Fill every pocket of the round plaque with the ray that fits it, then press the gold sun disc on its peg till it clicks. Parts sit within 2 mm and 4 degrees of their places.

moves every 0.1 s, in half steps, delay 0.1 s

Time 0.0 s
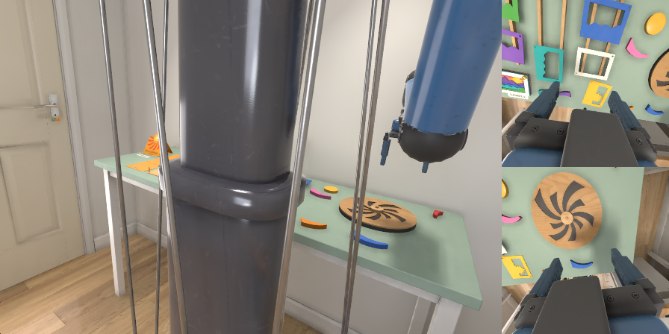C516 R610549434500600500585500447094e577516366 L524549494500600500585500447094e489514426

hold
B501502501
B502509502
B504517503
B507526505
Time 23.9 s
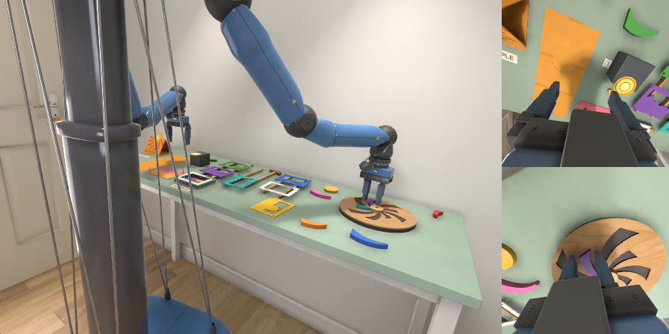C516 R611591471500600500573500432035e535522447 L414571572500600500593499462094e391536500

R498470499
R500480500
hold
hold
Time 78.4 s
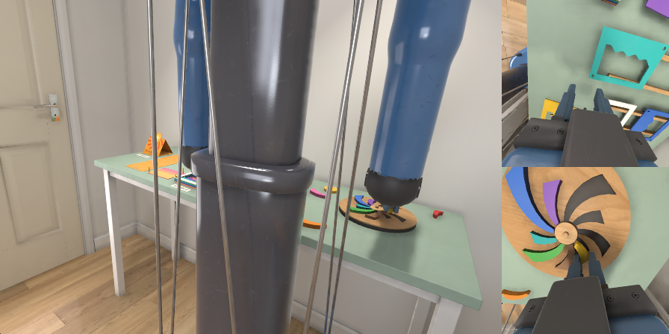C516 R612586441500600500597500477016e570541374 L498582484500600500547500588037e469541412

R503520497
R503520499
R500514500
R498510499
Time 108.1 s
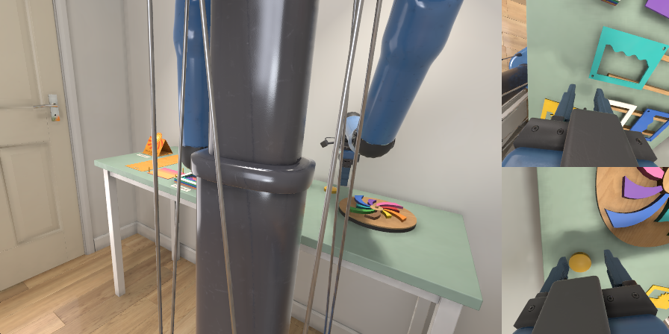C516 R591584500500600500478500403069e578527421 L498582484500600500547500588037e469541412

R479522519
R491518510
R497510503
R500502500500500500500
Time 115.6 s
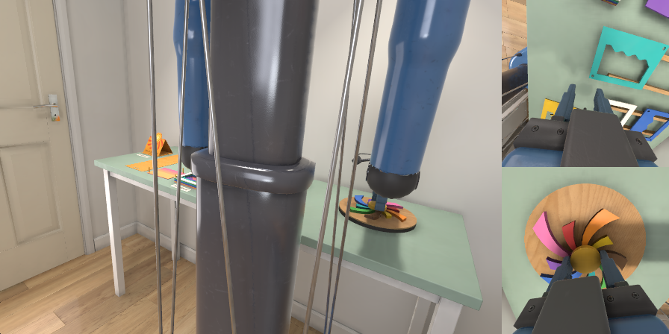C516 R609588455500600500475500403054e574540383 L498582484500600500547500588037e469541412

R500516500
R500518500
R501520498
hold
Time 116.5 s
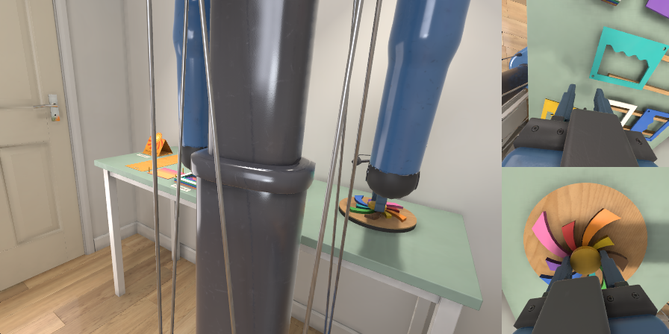C516 R609589455500600500475500403054e574540383 L498582484500600500547500589037e469541412

hold
R501502498500500500509
hold
R500500500
R500496500
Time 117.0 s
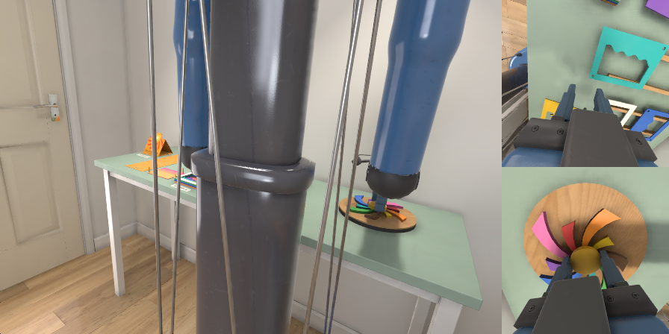C516 R609589455500600500475500403054e574540383 L498582484500600500547500589037e469541412

R500494500
R500494500
R500496500
hold
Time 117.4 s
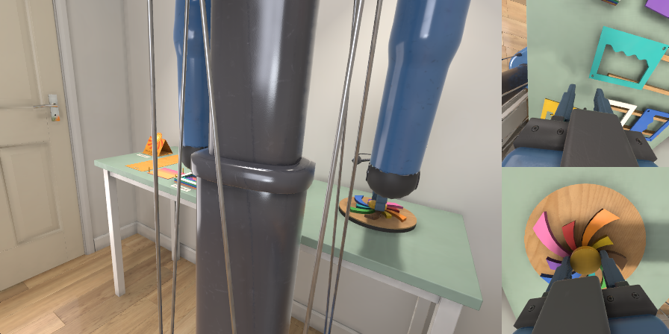C516 R609588455500600500475500403055e574540383 L498582484500600500547500588037e469541412

hold
R500502500
R500506500
R500506500
R500504500
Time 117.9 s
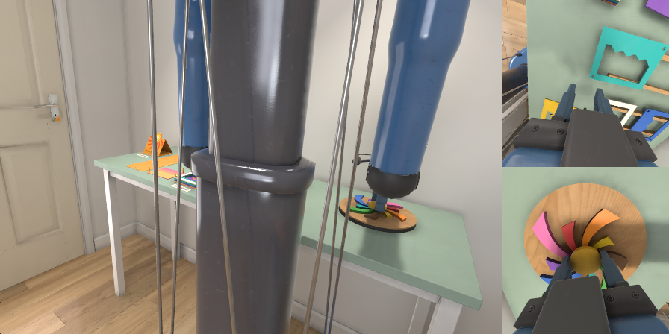C516 R609589455500600500475500403055e574540383 L498582484500600500547500588037e469541412

hold
hold
R500502500500500500511
hold
hold
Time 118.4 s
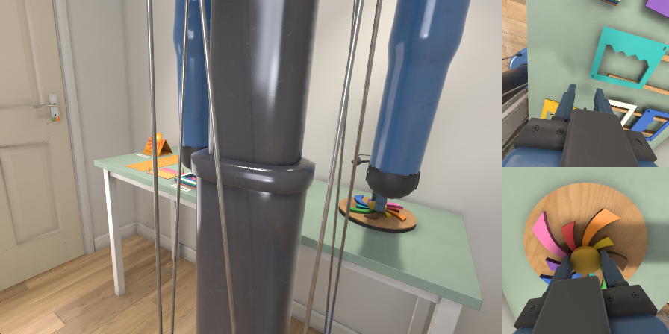C516 R609589455500600500475500403056e574540383 L498582484500600500547500588037e469541412

hold
R498494499
R499480497
R499474497
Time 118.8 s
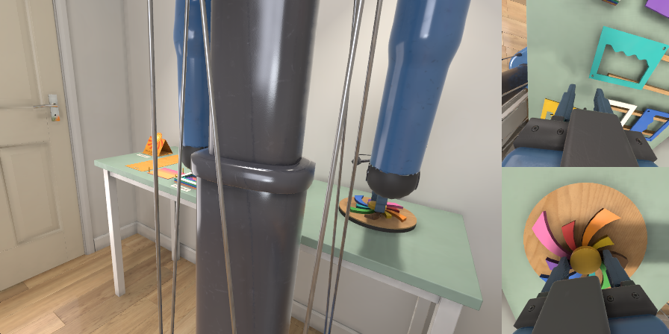C516 R608589455500600500475500403066e574540383 L498582484500600500547500588037e469541412

R500478500
R500486500
hold
hold
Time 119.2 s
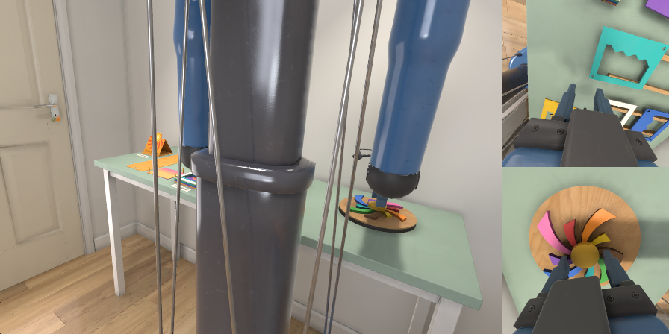C516 R608584454500600500475500403066e574540383 L498582484500600500547500588037e469541412

hold
R500500500500500500460
R500500500500500500460
R500500500500500500460
hold
R498500499500500500460
R498500499500500500460
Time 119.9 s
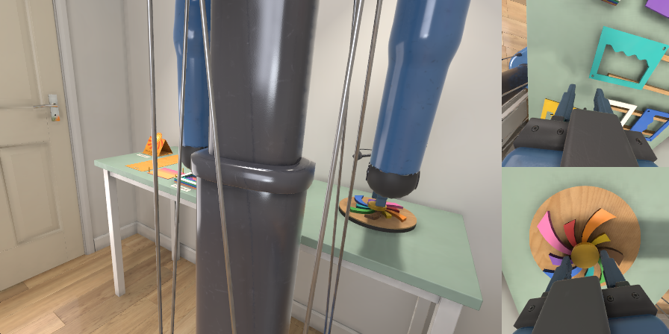C516 R608585454500600500475500403049e575540383 L498582484500600500547500588037e469541412

R500500500500500500465
hold
hold
hold
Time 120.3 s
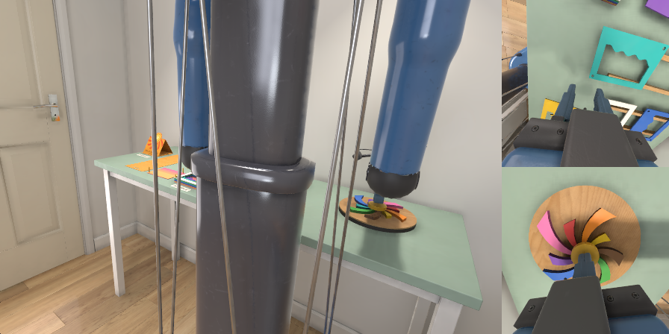C516 R608585454500600500475500403000e575540383 L498582484500600500547500588037e469541412

R500502500
R500508500
R500512500
R500512500
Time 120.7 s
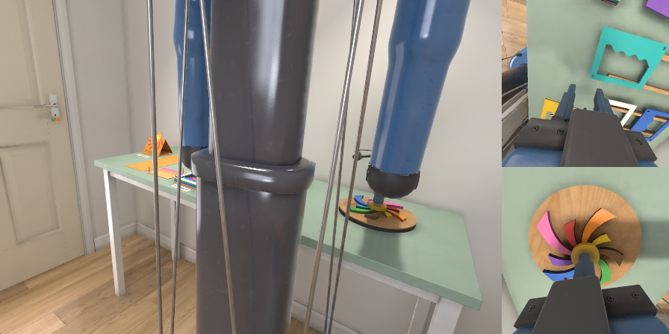C516 R608586455500600500475500403000e574540383 L498582484500600500547500588037e469541412

R500516500
R500520500
R500526500
R500528500
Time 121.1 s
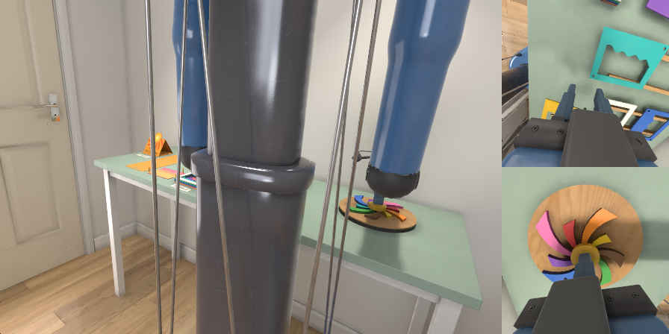C516 R608586454500600500475500403000e575540383 L497582484500600500547500588037e469541412

R500532500
hold
R500526500
R500516500
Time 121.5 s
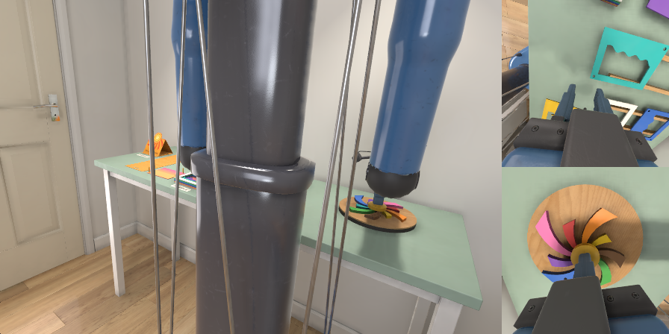C516 R608586454501600501475501403000e575540384 L497582484500600500547500588037e469541412

R500506500
R500494500
R500488500
hold
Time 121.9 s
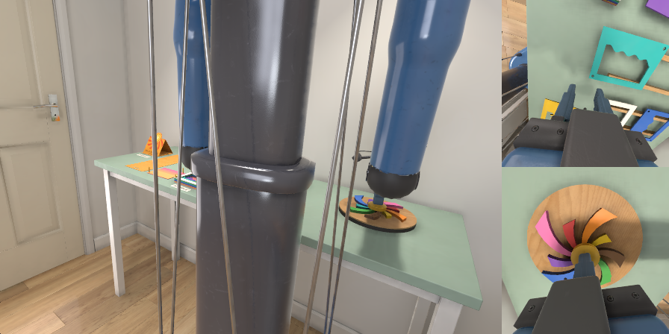C516 R608586455500600500475500403000e575540384 L498582484500600500547500589037e469541412

hold
R499498497
L500500500
hold
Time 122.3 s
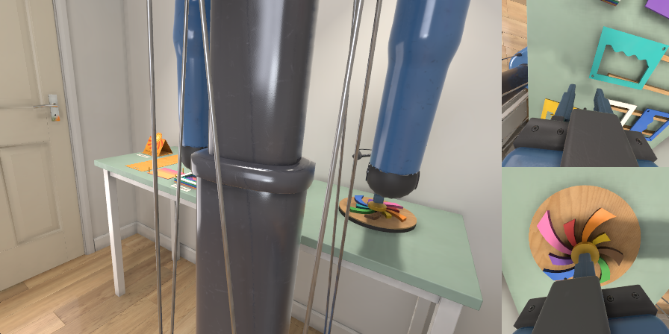C516 R608584454500600500475500403000e574540383 L498582484500600500547500589037e469541412

R499500502500500500540
R500500500500500500540
R500500500500500500540
R500500500500500500540
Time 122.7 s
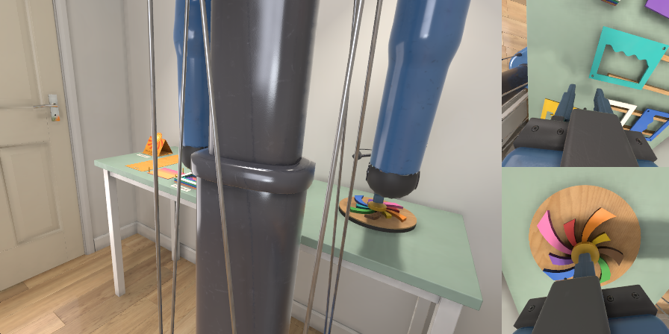C516 R608585455500600500475500403000e575540383 L498582484500600500547500588037e469541412

R500500500500500500540
R500500500500500500540
R500500500500500500533
hold
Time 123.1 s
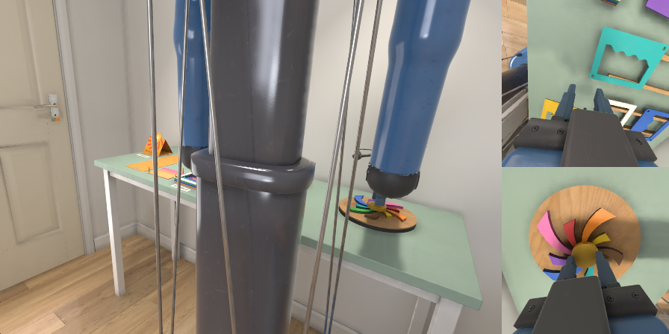C516 R608585455500600500475500403046e575540383 L498582484500600500547500588037e469541412

hold
hold
R500504500
R500514500
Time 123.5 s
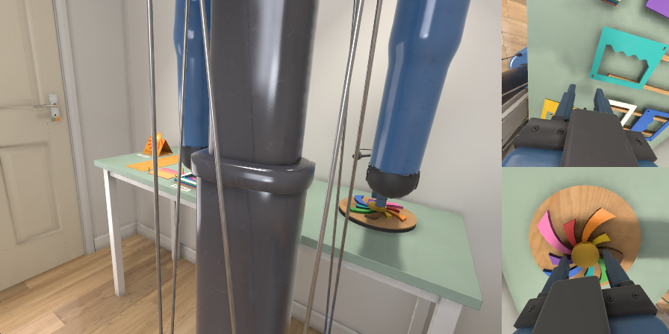C516 R608585455500600500475500403065e575540383 L498582484500600500547500588037e469541412

R500520500
R500518500
R500512500
hold
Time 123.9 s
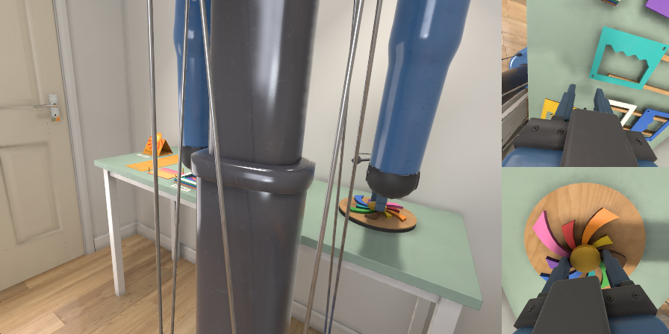C516 R608589455500600500475500403065e574540383 L498582484500600500547500588037e469541412

hold
hold
R500500500500500500497
R500500500500500500496
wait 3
R500498500500500500497
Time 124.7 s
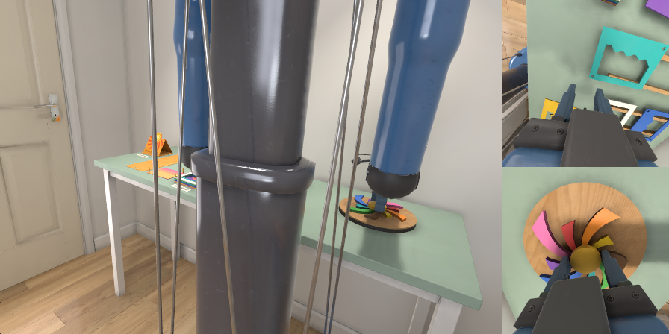C516 R608589455500600500475500403061e574540383 L498582484500600500547500588037e469541412

hold
R500500500500500500497
hold
R500500500500500500497
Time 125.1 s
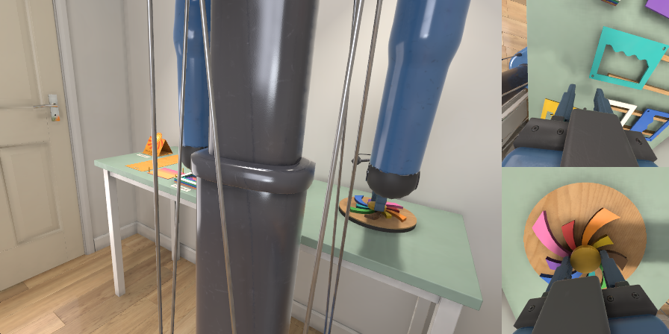C516 R608589455500600500475500403055e574540383 L498582484500600500547500588037e469541412

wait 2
R500498500502500501496
R501496498502500501509
R501492498
R500490500500500500500
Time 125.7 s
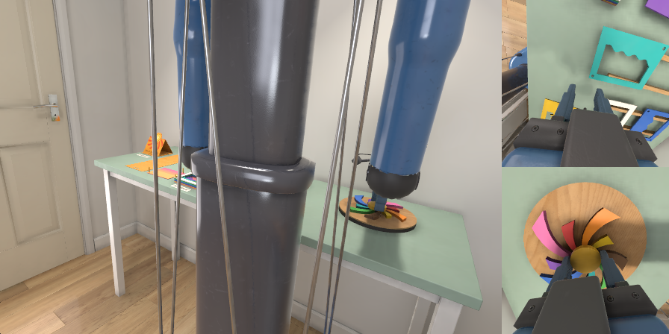C516 R608589455500600500475500403055e574540383 L498582484500600500547500589037e469541412

hold
hold
hold
hold
hold
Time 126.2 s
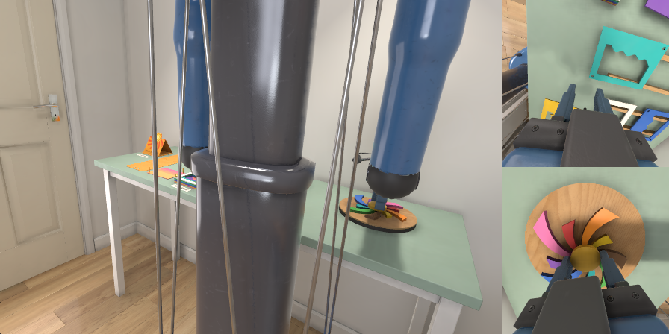C516 R608588455500600500475500403055e574540383 L498582484500600500547500588037e469541412

R500496500500500500523
hold
hold
hold
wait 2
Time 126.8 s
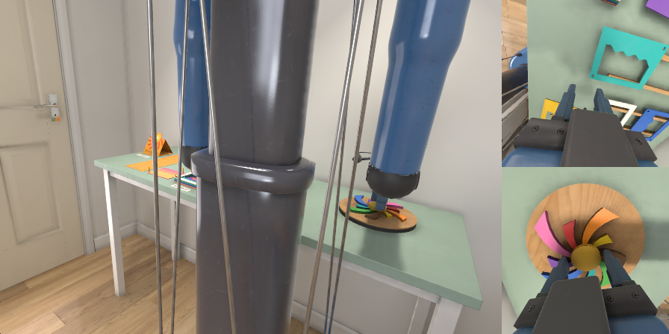C516 R608587455500600500475500403075e574540383 L498582484500600500547500588037e469541412

R499492497
R499474497
R498458499
R499448502
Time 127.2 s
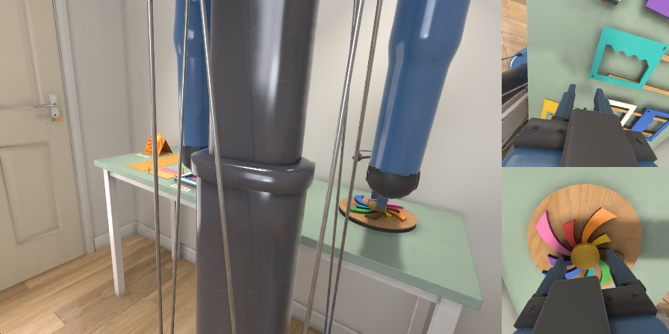C516 R608585454500600500475500403078e575540383 L498582484500600500547500589037e469541412

R500452500
R500460500
R502474501
hold
